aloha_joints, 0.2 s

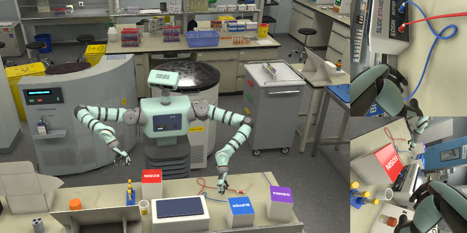R joints 29 106 -19 128 115 -45 -27, 422 -301 252, 44 -17 -88, 34 94 -1, 19, tips 14 17 90, 14 62 91, 5 36 62. L joints 62 75 -79 115 43 -55 48, 509 289 61, 30 40 -87, -77 64 3, 20, tips 14 -17 90, 14 -62 91, 5 -37 62. Torso joints 285. Base. Camera 1918 -198 1427, -86 12 -50, 14 99 -1
[1.078, 1.307, -1.379, 2.006, 0.745, -0.956, 0.845, 0.24, 0.014, -0.017, 0.090, 0.014, -0.062, 0.091, 0.005, -0.037, 0.062, 0.500, 1.851, -0.334, 2.235, 2.006, -0.786, -0.470, 0.24, 0.014, 0.017, 0.090, 0.014, 0.062, 0.091, 0.005, 0.036, 0.062, 0.285, 0.000, 0.000, 0.000]

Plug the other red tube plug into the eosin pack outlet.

[1.043, 1.358, -1.384, 2.034, 0.704, -1.056, 1.007, 0.25, 0.014, -0.017, 0.090, 0.014, -0.062, 0.092, 0.005, -0.037, 0.062, 0.500, 1.849, -0.335, 2.236, 2.003, -0.787, -0.468, 0.24, 0.014, 0.017, 0.090, 0.014, 0.062, 0.091, 0.005, 0.036, 0.062, 0.286, 0.000, 0.000, 0.000]
